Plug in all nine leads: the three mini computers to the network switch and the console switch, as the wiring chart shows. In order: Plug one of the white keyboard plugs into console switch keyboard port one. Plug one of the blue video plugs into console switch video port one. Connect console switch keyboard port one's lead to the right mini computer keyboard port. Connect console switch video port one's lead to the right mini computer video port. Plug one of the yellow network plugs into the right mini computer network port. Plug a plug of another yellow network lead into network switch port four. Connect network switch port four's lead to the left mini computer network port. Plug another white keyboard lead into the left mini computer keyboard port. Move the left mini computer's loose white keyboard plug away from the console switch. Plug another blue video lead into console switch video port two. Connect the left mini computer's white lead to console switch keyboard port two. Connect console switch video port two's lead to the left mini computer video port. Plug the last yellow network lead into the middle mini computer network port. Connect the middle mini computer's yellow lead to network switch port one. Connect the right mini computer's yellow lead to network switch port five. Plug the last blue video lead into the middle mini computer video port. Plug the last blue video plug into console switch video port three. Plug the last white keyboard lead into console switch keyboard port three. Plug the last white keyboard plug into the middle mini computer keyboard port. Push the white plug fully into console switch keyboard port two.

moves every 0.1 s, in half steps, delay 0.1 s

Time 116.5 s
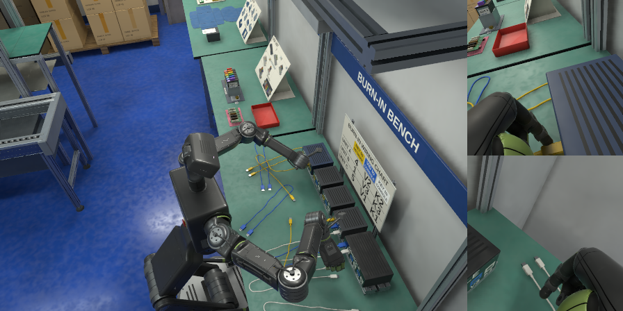C544 R570830425516598507537501407012t515528625i515566625m506543574r490541566l479540559e520771378 L564853581536592514530503405001t513463624i516440626m506455563r490457556l478458551e489785579

L497498504500516502500t500504500i499496500
L495500503500512502500t502507500i500494499m500500502r500501502l500501501
L493496503t502507500i499495499m500499504r500503503l501503503
L491488503t502504501i500498500m500501504r500502506l501502505
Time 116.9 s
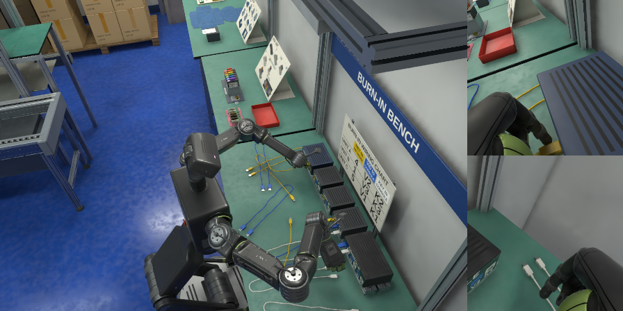C544 R571830425516598507536501407012t515528625i515566625m506543574r490541566l479540559e520771378 L564853581536593510521503402009t513469624i515435625m507455564r490458557l478459552e487784582

L490480500500502500500m500501507r500501504
L482466499498510500500i500501500l500500502
L470454495498520500500t501500500m500499504r500500502l500500502
L458458483498538500500m500500502r500500502
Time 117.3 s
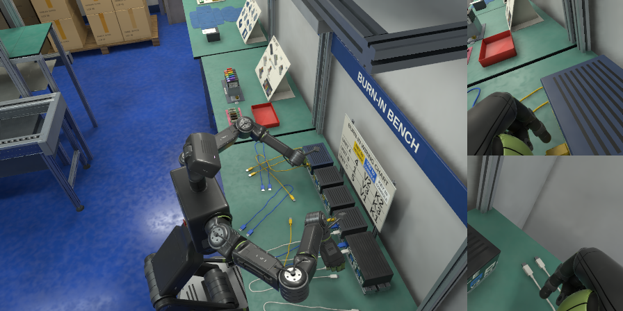C544 R570830425516598507537501407012t515528625i515566625m506543574r490541566l479540559e520771378 L562848581536593508515503401012t514472625i515434626m507456571r490460562l478461556e483779587

L449472465500556502500m500500502r500500502
L449492446500564502500r500500502l501500502
L455508431498564502500r500500502
L458518426498564502500m500500501r500500502
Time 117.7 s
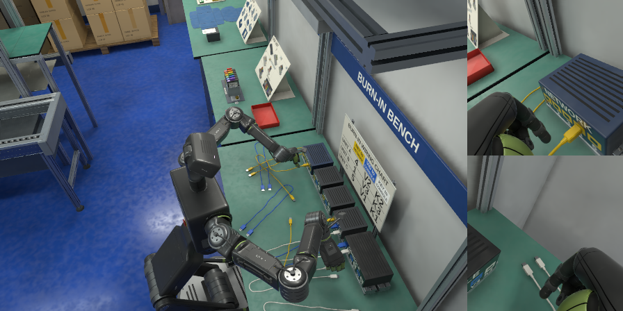C544 R570830425516598507537501407012t515528625i515566625m506543574r490541566l479540559e519771378 L551844571536593493474502403012t515472624i515434625m507456573r490460564l479461558e471775597

L459518424498564502500l500500501e468498523
L458516426498564502500e470498519
L462518428498564502500e472504519
L471536448498562502500e477516516
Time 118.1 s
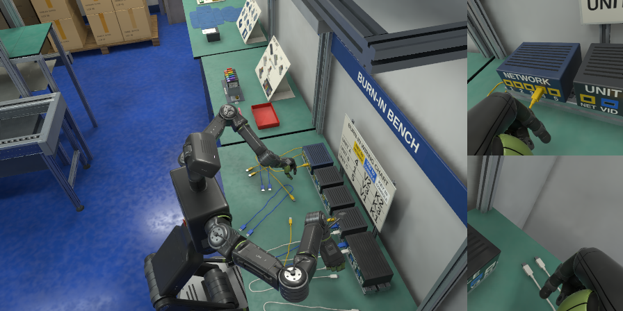C544 R570830425516598507537501407012t515528625i515566625m506543574r490541566l479540559e520770378 L542848554527593476432501427012t515472624i515434625m507456574r490460566l479461559e465775601

L481548468498556502500
L492544488500542502500e483530513
L498530500500526500500e483532513
L499514504
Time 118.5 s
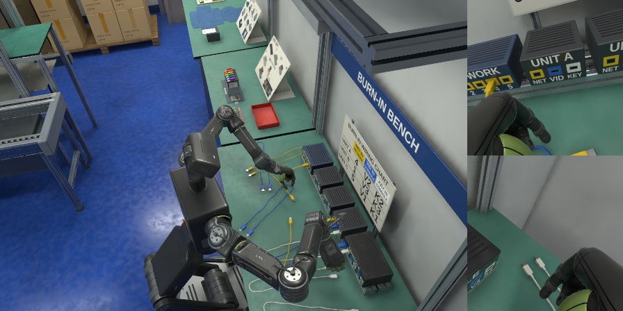C544 R570830425516598507537501407012t515528625i515566625m506543574r490541566l479540559e520770378 L539857548516594468410500456012t515472624i515434625m507456574r490460566l479461559e461781603

L498504502
hold
L498498500500500500500
hold
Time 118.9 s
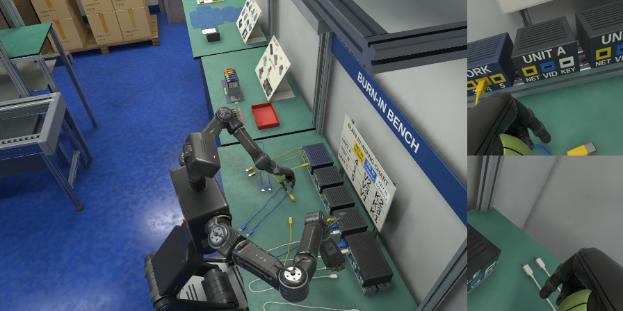C544 R570830425516598507537500407012t515528625i515566625m506543574r490541566l479540559e520770378 L539858548515593468409500458012t515472624i515434625m507456574r490460566l479461559e461782604

hold
L501504496t500502500i500498500
L504510489
L510522477i500499500
L513532470
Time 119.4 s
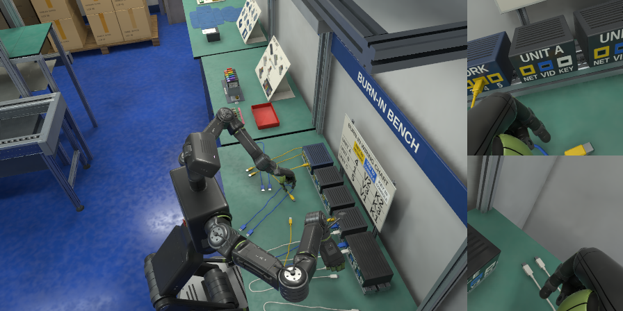C544 R570830425516598507537500407012t515528625i515566625m506543574r490541566l479540559e520770378 L539859547515593468409500459014t515473624i515433625m507456574r490460566l479461559e462782603

L508530477
L502522490
L498516498
L498514502
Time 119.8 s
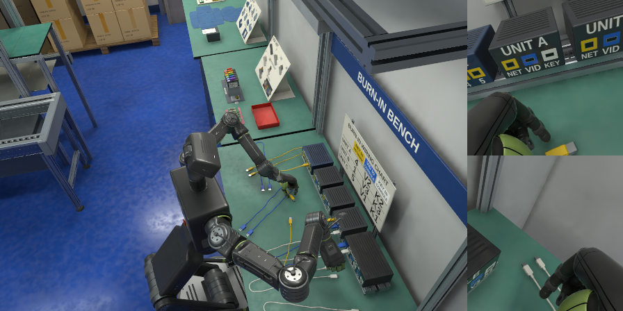C544 R570830425516598507537501407012t515528625i515566625m506543574r490541566l479540559e520770378 L542866542515594468409500459014t515474624i515433625m507456574r490460566l479461559e467788600

L498510502
L498506502
L498502500
hold
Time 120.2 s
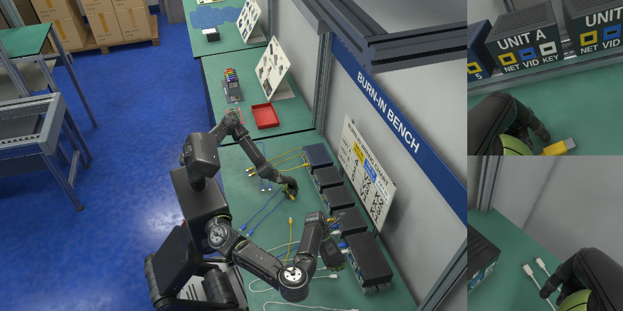C544 R570830425516598507537501407012t515528625i515566625m506543574r490541566l479540559e520770378 L542868542515593468409500458014t515474624i515433625m507456574r490460566l479461559e468790600

hold
Lt500495500i500505500
hold
Lt500495500i500505500
L498500502t500494500i500505500
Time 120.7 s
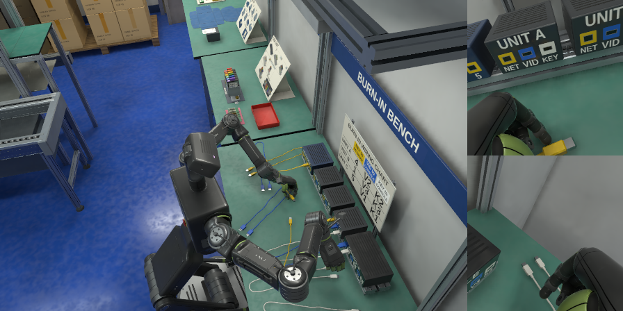C544 R570830425516598507537501407012t515528625i515566625m506543574r490541566l479540559e520770378 L542868542515593468409500459009t515471625i515438625m507456574r490460566l479461559e468790600

Lt500495500i500505500
Lt500494500i501505500
Lt500493499i501506500
Lt500496499i500502500
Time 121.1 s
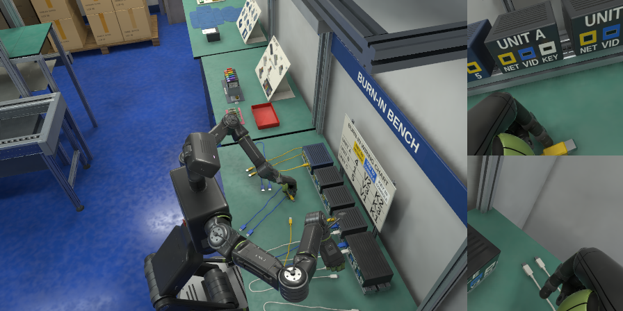C544 R570830425516598507537501407012t515528625i515566625m506543574r490541566l479540559e520770378 L541868542515593467409500459004t515468625i516442626m507456574r490460566l479461559e467789600

Lt500492497i501507497m500500499l500500499
Lt501487496i502512495m500500497r500500497l501500497
Lt501483494i503515494
Lt501484495i502514495m500500497r500500497
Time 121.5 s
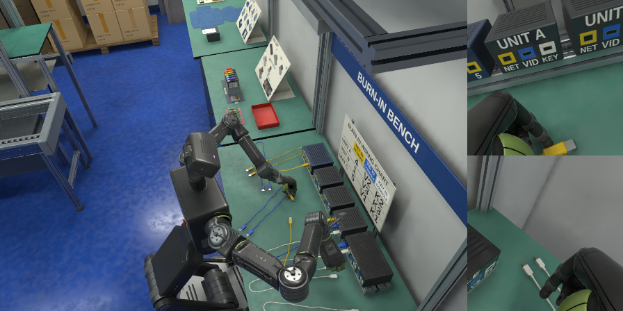C544 R570830425516598507537501407012t515528625i515566625m506543574r490541566l479540559e520770378 L542868542515593468409500459003t515467625i516443625m507456572r490460563l479461557e468790600

Lm500500497r500500497l501500497
Lt501486496i502512496m500500497
Lt501485495i503514495m500500497r500500497
Lm500500497r500499497l500500498
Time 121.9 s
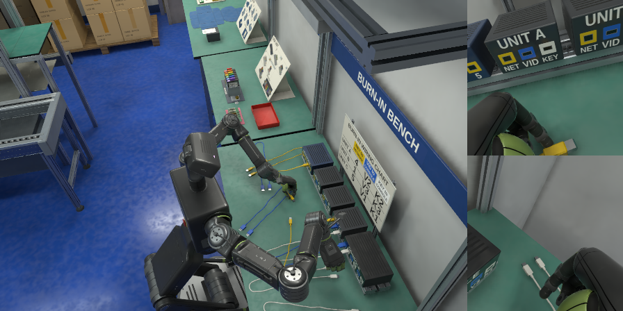C544 R570830425516598507537501407012t515528625i515566625m506543574r490541566l479540559e520770378 L542868542515593468409500459002t516467625i516443626m507456569r490460561l479461555e468790600

Lm500500497
Lt501487496i501512495m500500497r500499497l500499498
L498496500t500488497i500511496m500500497
L498490500t500489497i500510496r500499498
